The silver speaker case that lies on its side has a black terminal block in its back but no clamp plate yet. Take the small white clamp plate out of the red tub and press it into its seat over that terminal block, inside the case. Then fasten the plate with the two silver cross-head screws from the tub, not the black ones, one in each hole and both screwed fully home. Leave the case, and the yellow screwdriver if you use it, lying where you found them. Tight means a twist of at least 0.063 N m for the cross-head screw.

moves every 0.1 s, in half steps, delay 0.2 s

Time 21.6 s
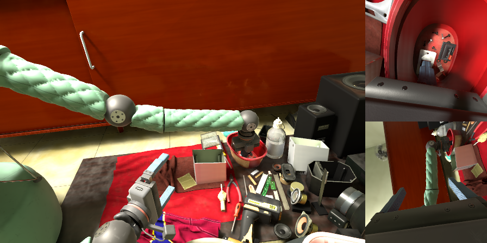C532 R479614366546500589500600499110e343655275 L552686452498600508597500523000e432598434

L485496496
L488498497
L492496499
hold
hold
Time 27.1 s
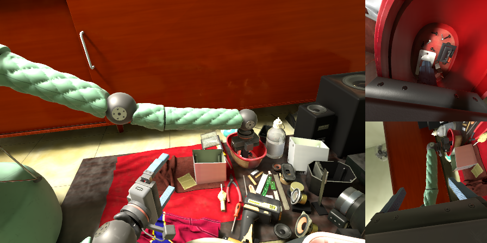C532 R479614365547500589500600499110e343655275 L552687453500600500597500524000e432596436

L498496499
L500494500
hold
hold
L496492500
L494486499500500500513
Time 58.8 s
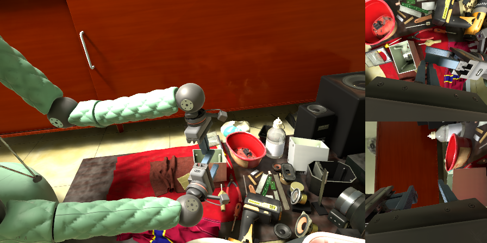C532 R514640406545491589517598501060e375600327 L507633407517599501455509411006e378597439

R500500500
R500504500
R501506498
R501504498
R501504498
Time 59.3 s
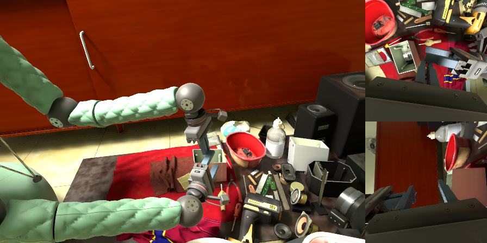C532 R514641406545491589517598501060e376600327 L507633407517598501455509411006e378597439

R500504500
R501504498
R501504498
hold
R497498501
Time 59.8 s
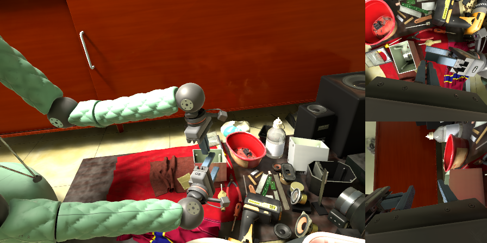C532 R515643406545491589517598501060e377599328 L507633407517598501455509411006e378597439

R496496500
R495496502
R495496502
R495496502
hold
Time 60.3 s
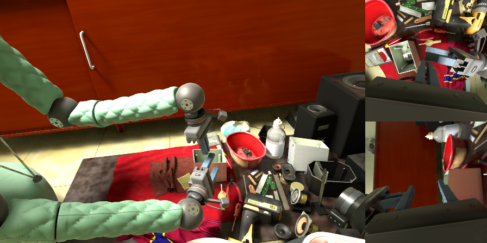C532 R514644406545491589517598501060e377599328 L507633407517599501455509411006e378597439

R497496501
hold
hold
hold
hold
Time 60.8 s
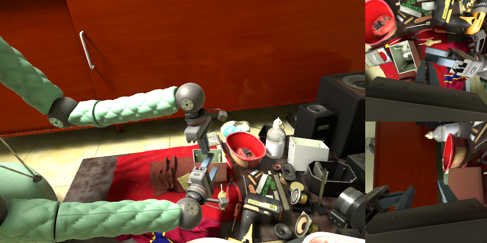C532 R513644406545491589517599501060e376599328 L507633407517599501455509411006e378597439

R497496501
hold
hold
R498496499
hold
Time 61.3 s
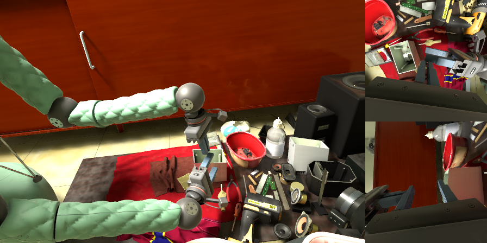C532 R513644407545491589517599501060e376599328 L507633407517599501455509411006e378597439

hold
hold
R497498488 L500496500500500500490
R493500475 L499498502
R491504455e496508468 L503504512500504500500
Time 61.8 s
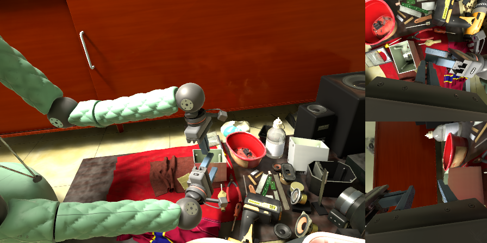C532 R513644406545491589517599501060e376600328 L507633407517599501455509411006e378597439

R489504439 L507510525503514503500
R485498428 L510520542506546511500
R480482435 L513530556507578520500
R474452445 L514536565503598523500e559452571
R466420457501500503500 L512538562499604523500
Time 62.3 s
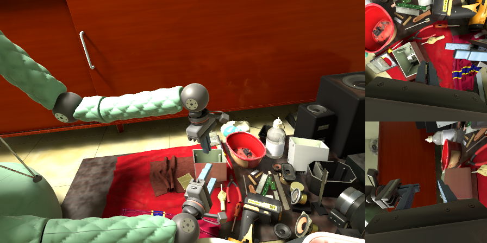C532 R510644392545491589517599501060e372603320 L509637413512599501435508424005e381595444

R460400466500500504500 L510542552494600524500
R460394467501500507500 L508546547493590521500
R459392469501500507500 L502554531494556513500
R459390469501498507500e462508436 L497560516498522504500
R459390469501498507500e470504433 L495564502500506500500
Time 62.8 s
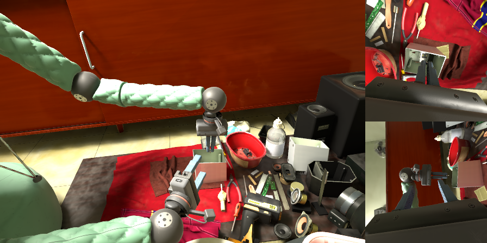C532 R501622381546494589513599500060e355608306 L512650428489599497401489502005e396582460

R461390470501500507500 L491568496
R459390469501500507500 L490570493
R459392469501500509500 L490566493
R461392468501500507500 L493550495
R461392468499500506500 L494536498
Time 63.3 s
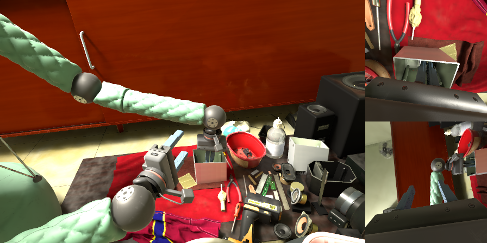C532 R490593373546498589505600500060e346609288 L510669428487599497401488507005e398582456

R464406473500500504500 L496520498
R470422478 L498510499
R478444486e498498488
R487464490e502498496 L500498500
R493482495e502500501
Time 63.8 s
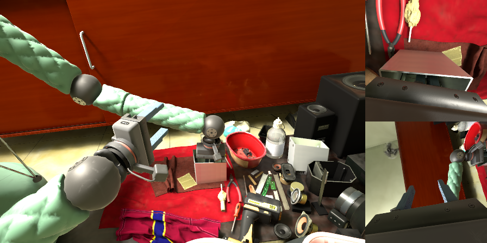C532 R481569366547500588500600500060e344608275 L509677428488599497401488507005e399582452

hold
hold
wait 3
R499496502
L499496502
R499498502
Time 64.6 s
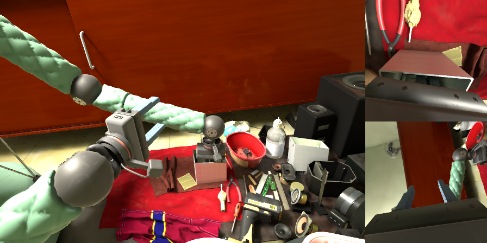C532 R480567365546500589501600500060e343607274 L509677428488599497401488507005e399582452

hold
hold
L498500499
L499502497
L499504497
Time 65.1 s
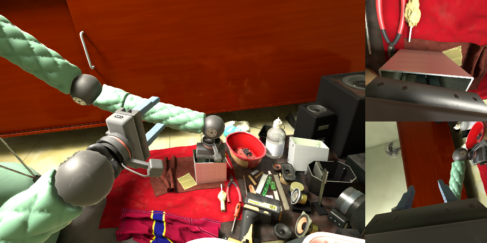C532 R480567366546500589501600500060e343607274 L509677428488599497401488507005e399582452

L499502497
L499502497
L499502497
L499500497
L499500497
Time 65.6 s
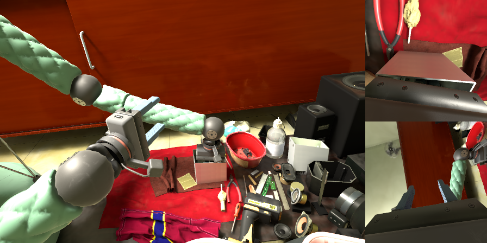C532 R480567366546500589501600500060e343607274 L509679427488599497401488507005e399582451

L499500497
L500500500
L500498500
hold
hold
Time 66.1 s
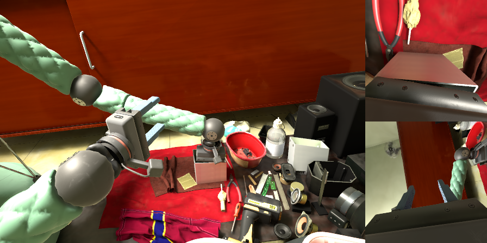C532 R480567366546500589501600500060e343607274 L509680427488599497401488507005e399582451

hold
hold
L500498500
L499500502
hold
L498500499
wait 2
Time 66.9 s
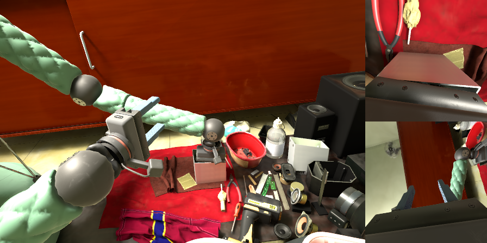C532 R480567366546500589501600500060e343607274 L509680427488599497401488507005e399582450

L500498500
hold
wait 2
L497498501500500500510
L497498501500500500505
L500498500
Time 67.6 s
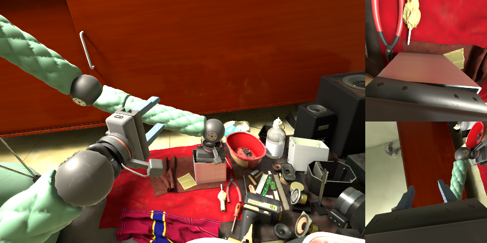C532 R480567366546500589501600500060e343607274 L509680427488599497401488507005e400582450

hold
hold
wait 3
L497496501
L496496500
hold
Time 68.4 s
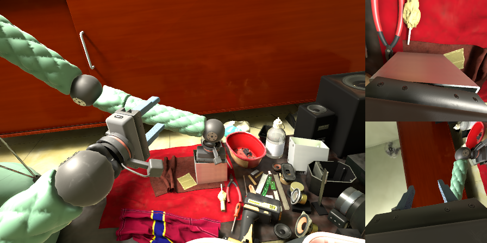C532 R480567366546500589501600500060e343607274 L509681427488599497401488507010e400582450

L496496498
hold
L497498501
hold
hold
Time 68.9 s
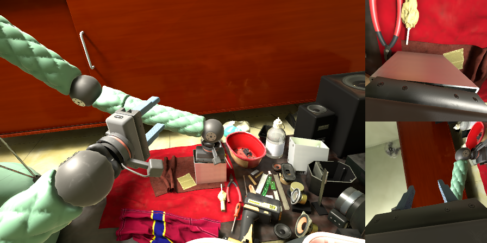C532 R480567366546500589501600500060e343607274 L508680427488599497401488507010e399582451

hold
L500494500
L500490500
L500480500
L502470501
L508446508
L512426514
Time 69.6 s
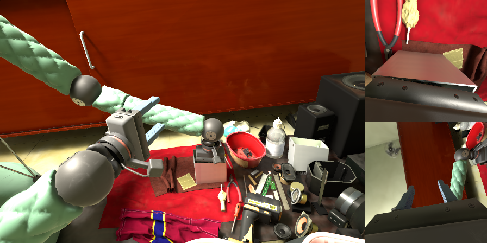C532 R480567366546500589501600500060e343607274 L508679427488599497401488507010e398583451

L513422514500498500500
L513430510500492500500
L513440510503478499500
L514446508505462498500
L516454509507440499500
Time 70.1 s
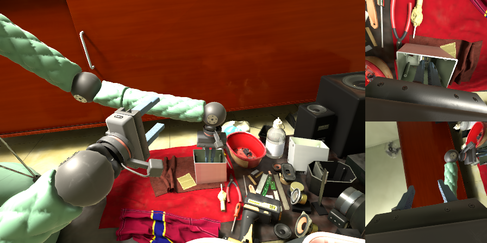C532 R480567366546500589501600500060e343607274 L511663430488599497401488504010e397581458

L520456513510420498500
L523462518511408496500
L525468524511400496500
L529472530511394496500
L534474532509392495500
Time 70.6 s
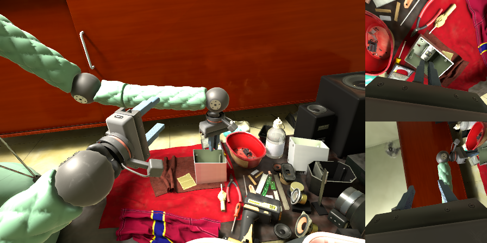C532 R480567366546500589501600500060e343607274 L516651433492600498416492447010e397582455

L535478535509396495500
L535478535508394492500
L534478537506394492500
L534478537505392493500
L537478536503396493500
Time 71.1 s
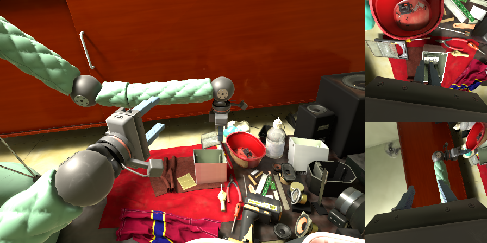C532 R480567366546500589501600500060e343607274 L525645442497600500497500400010e401581447

L537478536501394492500
L534478537501392492500
L535476535499396491500
L537476536500394489500
L535478535498396490500
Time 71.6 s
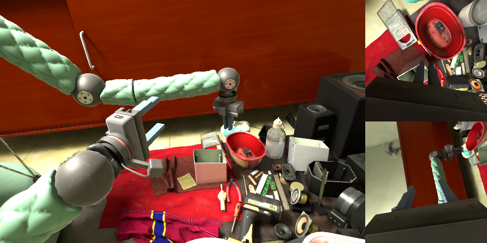C532 R480567366546500589501600500060e343607274 L535640452502600502582499442010e408577439

L535478535496398489500
L535476535496404489500
L533476534495416491500
L534476537497430492500
L530480532498454495500
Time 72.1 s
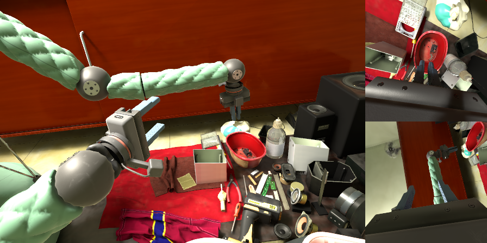C532 R480567366546500589501600500060e343607274 L544635461508600504594491533010e417569434

L526480526499474497500
L517486521499488497500
L512490514
L504494506500500500500
hold
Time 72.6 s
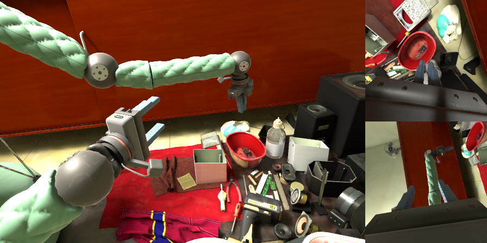C532 R480567366546500589501600500060e343607274 L552631469510599505573489567010e425560437

hold
hold
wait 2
L497496497
hold
hold
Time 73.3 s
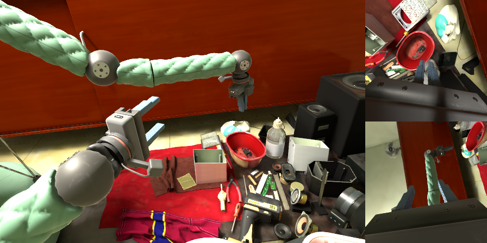C532 R480567366546500589501600500060e343607274 L553631470510599505573489567010e426558437

hold
R498500499 L497498501
R498506499e504510502 L498506499e507498505
R500518500e506522502 L498518499e508512506
R499530502e506534502 L498528499e507524505
R499538502e504540502 L499536502e508530506
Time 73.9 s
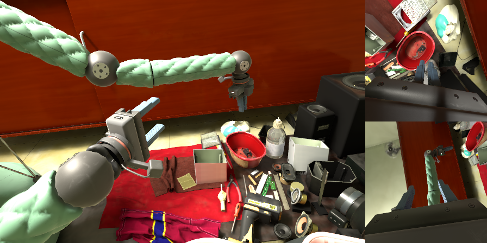C532 R480567365546500589501600500060e343608274 L553631470510599505573489567010e426559437

R498546499e501544503 L500546500e508532506
R498552499e499546502 L498552499e508532508
R498550499e501544503 L498548499e508532506
R500542500e504542502 L499540502e507532505
R500538500e504544502 L498538499e507534505
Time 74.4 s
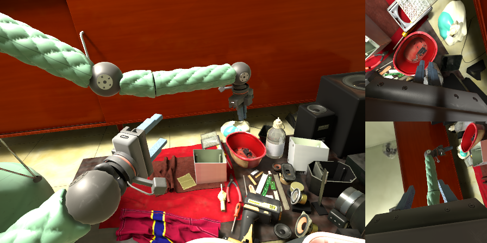C532 R480579366546500589501600500060e343619274 L553644470510599505574489567010e426569438

R500538500e504544502 L498538499e507534505
R498540499e503544503 L498540499e507534505
R498540499e501542503 L500538500e507532505
R497538501e504542502 L498538499e507534505
R500536500e504540502 L498534499e506532502
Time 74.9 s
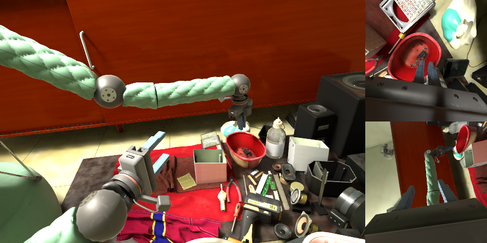C532 R480591366546500589501600500060e343630274 L553655470510599505574489567010e426581438

R500540500e504542502 L498538499e507532505
R500538500e504542502 L500538500e507532505
R498540499e502544501 L499538502e507534505
R498538499e502542501 L498538499e506534502
R500540500e502542501 L498538499e505534504
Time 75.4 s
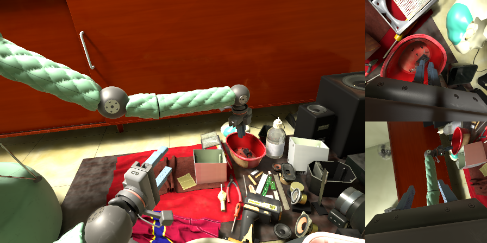C532 R480603366546500589501600500060e343642274 L553667470510599505574489567010e426592438

R499540502e504542502 L498540499e505534504
R500538500e504542502 L499536502e505534504
R498530499e504542502 L500528500e504536502
R498518499e506534502 L500518500e504530502
R500506500 L498506499e503512503
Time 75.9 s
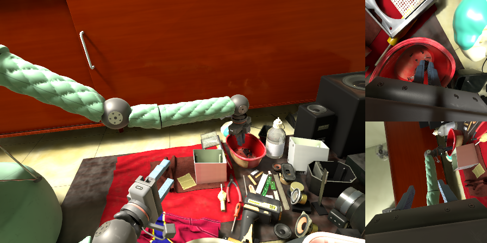C532 R480614366546500589501600500060e343653274 L553678470510599505573489567010e426603438

hold
hold
R497502501499500502500
hold
R500498500 L500498500
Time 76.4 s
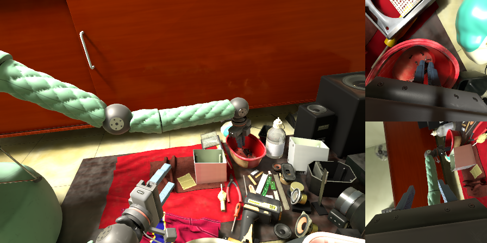C532 R480616365546500589501600500060e344658274 L553680470510599505573489567010e426608437

L500504500
L498510499501498498500
L498514499
L499516497
L500512500
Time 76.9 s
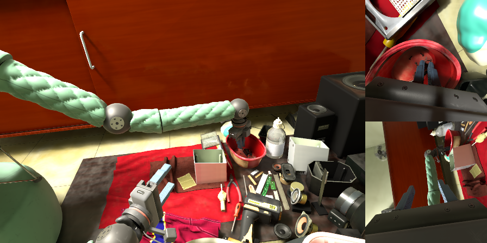C532 R480617366546500589500600500060e344658274 L553682470510599505573489567010e426608438

L498512499
L500508500
hold
L498500499
L498502499
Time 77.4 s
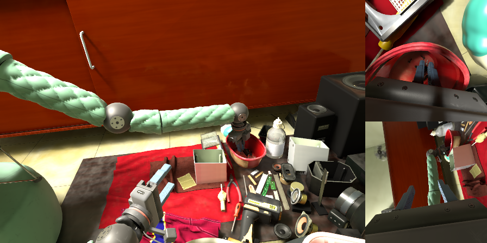C532 R480617366546500589500600500060e344658274 L553686470511599505573488568010e426607438

hold
hold
hold
L498504499
hold
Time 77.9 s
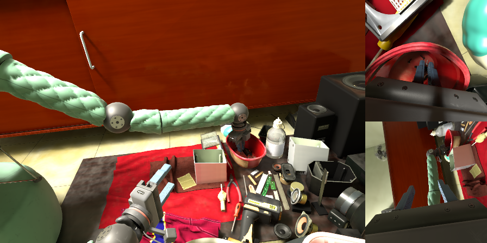C532 R480617366546500589500600500060e344658274 L553686470511599506573488568010e426607438

hold
L498504499500500500497
hold
hold
hold
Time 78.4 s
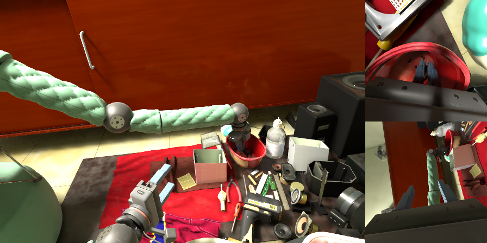C532 R480617366546500589500600500060e344658274 L553686470511599506573488568010e426607438

hold
hold
hold
hold
hold
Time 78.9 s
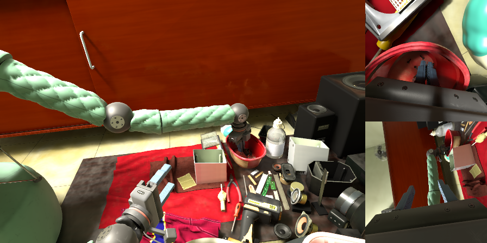C532 R480617366546500589500600500060e344658274 L553687470511599506573488568006e427607438

hold
hold
L496498498
L496496498
L498492499
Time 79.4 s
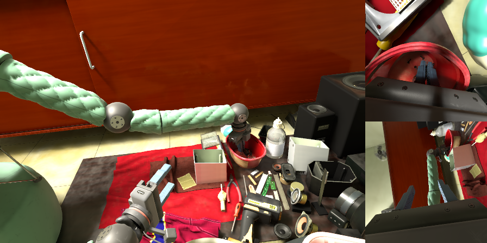C532 R480617366546500589500600500060e344658274 L553687469511599506573488568006e427607438

L498488499
hold
hold
L499496502
hold
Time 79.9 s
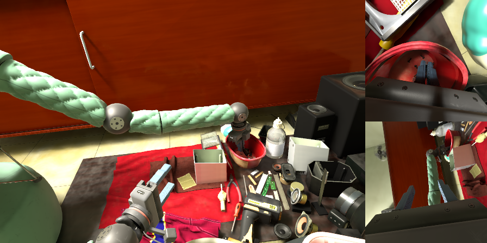C532 R480617366546500589500600500060e344658274 L553686469511599506573488568006e426608438

hold
hold
L498488499
L498480499
L500478500
L499484497499500502500
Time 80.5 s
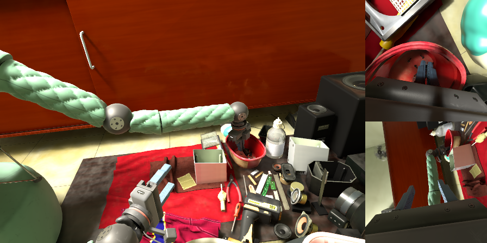C532 R480617366546500589500600500060e344658274 L553685470511599506573488568006e426608438

L496492483498500504500
L494496469498500506500
L492502457494500508500
L492506457493500512500
L491508459494500513500
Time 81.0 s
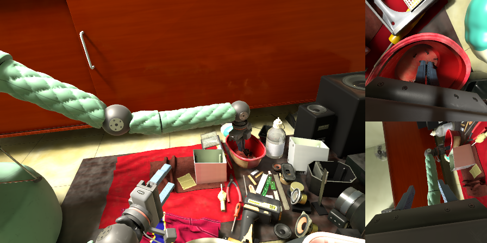C532 R480617366546500589500600500060e344658274 L552683465508600504573492568006e426608436

L494508465496500509500
L494510478
L498510490
L498506499
L498502499
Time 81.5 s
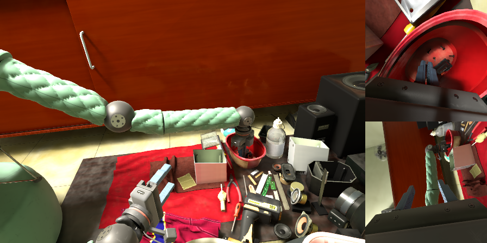C532 R480617366546500589500600500060e344658274 L551686457500600500573500568006e430604434

hold
L498500499500500500504
hold
hold
hold
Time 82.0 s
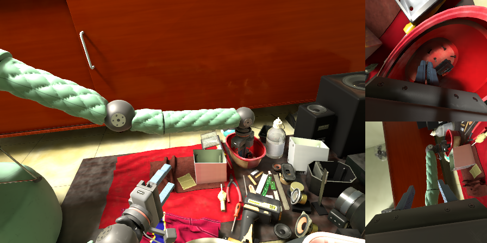C532 R480617366546500589500600500060e344658274 L551687456500600500573500568006e430603434

hold
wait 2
L501496498
hold
L499498497
hold
